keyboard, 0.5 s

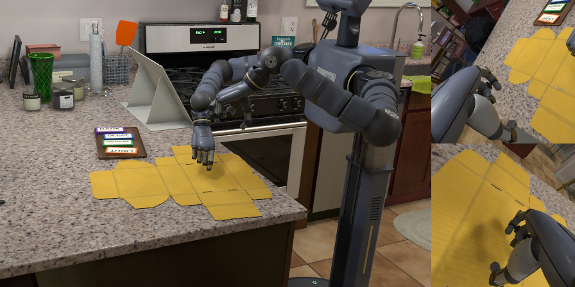R 11 713 1674, 0 100 4, 15 4 -99, 35, tips 16 11 116, 16 79 112, 6 43 74, -10 41 66, -21 39 59. L 63 467 1397, -2 100 3, 97 3 -24, 38, tips 16 -9 118, 16 -81 113, 6 -44 74, -10 -40 66, -21 -39 60. Base. Camera 735, 2 35 94, 100 -6 0

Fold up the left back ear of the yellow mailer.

R> a1 f30 x19 thumb 0 11 -2 index 1 -9 -3 middle 0 0 -3 ring 0 0 -4 little 0 0 -2 L> a69 f103 w34 i1 e31 j2 x12 thumb 0 -5 -4 index -1 1 0 middle 0 -1 0 ring 0 -1 0 little 1 0 0
